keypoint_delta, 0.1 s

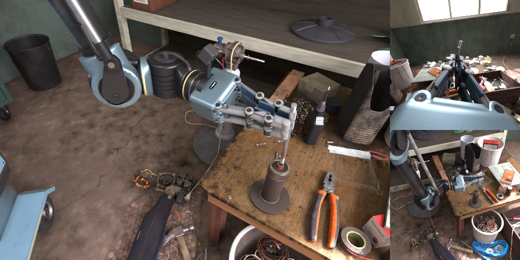R 139 264 308, 79 -1 -62, -58 34 -74, 7. Camera 530, 0 68 74, 100 0 0

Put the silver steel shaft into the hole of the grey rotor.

R497501496498501497504498503
